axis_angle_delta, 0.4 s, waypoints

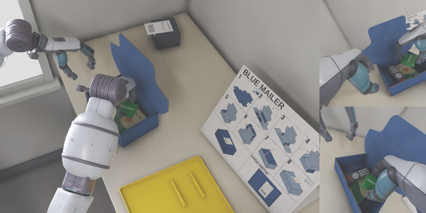R 696 0 108, 1 1 -100, 85 52 1, 48, tips 21 22 153, 30 90 154, 6 90 154. L 650 201 156, 19 -26 -95, -98 3 -20, 51, tips 22 -22 154, 30 -93 155, 6 -93 155. Base. Camera 290 -752 1141, 38 51 -77, 80 -60 0

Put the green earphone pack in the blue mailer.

right position: 0.3 0.2 -4.8; rotation: 0.00 0.00 1.00 0.5; gripper: 3.3; thumb: 0.0 0.7 -0.1; index: 0.0 -0.4 -0.1; middle: 0.0 -0.3 -0.1
left position: 0.0 0.0 0.0; gripper: 5.1; thumb: 0.0 0.0 0.0; index: 0.0 0.0 0.0; middle: 0.0 0.0 0.0
base: 0.0 0.0 0.0
